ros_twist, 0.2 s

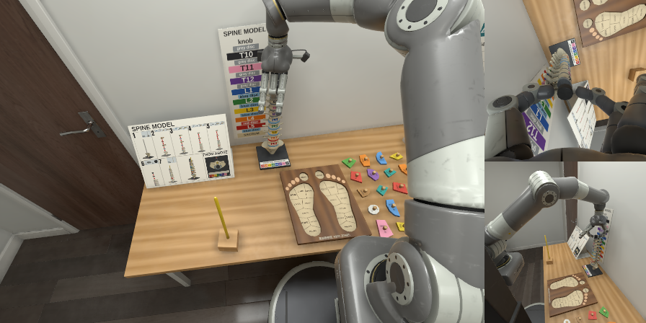R 320 -626 372, 0 0 -100, 13 99 0, 36, tips 0 -31 158, 30 124 157, 0 28 160, -30 119 162. Base. Camera 310 97 858, 14 -62 -77, -99 -13 -8

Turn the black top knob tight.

twist: {linear: {x: -0.002, y: 0.001, z: -0.002}, angular: {x: 0.00, y: 0.00, z: 0.50}}
gripper: {position: 0.036}
thumb: {thumb_x: 0.000, thumb_y: 0.000, thumb_z: 0.000}
index: {index_x: 0.000, index_y: 0.000, index_z: 0.000}
middle: {middle_x: 0.000, middle_y: 0.000, middle_z: 0.000}
ring: {ring_x: 0.000, ring_y: -0.005, ring_z: 0.004}
cmd_vel: {linear: {x: 0.000, y: 0.000}, angular: {z: 0.00}}
